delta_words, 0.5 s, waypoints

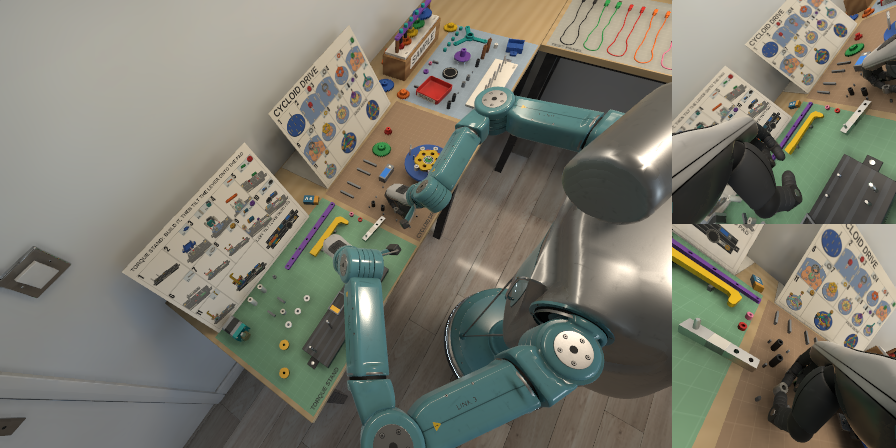R 68 916 532, 0 100 0, -57 0 82, 2, tips 18 33 106, 18 57 108, 7 43 69. L -86 791 323, 0 100 0, 63 0 -78, 10, tips 17 -29 107, 17 -64 108, 7 -44 74. Base. Camera 916, -11 87 47, 99 13 0

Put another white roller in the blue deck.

R up 27 tipaway 1 close 2t500501499i500496498m500501498 L open 1t500501500i500500500m500500500 B500499500
